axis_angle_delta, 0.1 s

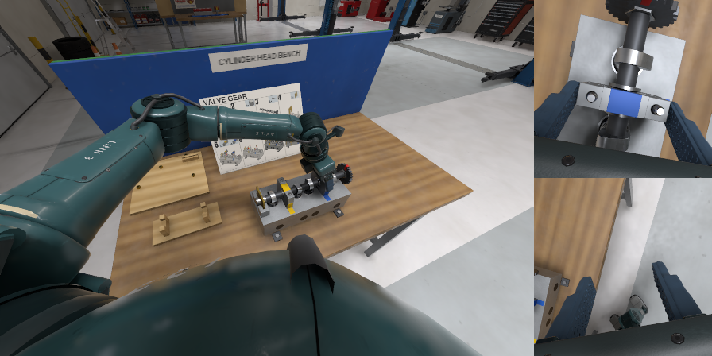R 376 -418 389, 28 -15 -95, -51 -86 -1, 58. L 511 -90 140, 19 -32 -93, -85 -52 0, 85. Base. Head 10 49. Camera 106 14 566, 65 12 -75, 18 -98 0

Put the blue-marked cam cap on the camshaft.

left gripper: 9.2
